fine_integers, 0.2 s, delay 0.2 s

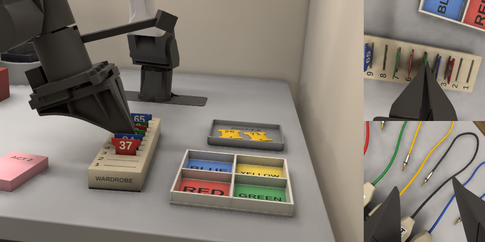R 319 -318 854, 53 23 -81, 76 -56 34, 75. L 391 332 788, -2 36 -93, 100 7 0, 1. Camera 949 472 984, -95 -13 -30, -15 99 4
31888,-31807,85357,25533,14371,9324,7500,39106,33190,78841,-19405,-20878,-3641,51

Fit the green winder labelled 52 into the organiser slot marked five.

31887,-31791,85357,25530,14379,9325,7500,39039,33203,78508,-19367,-20797,-3551,1551
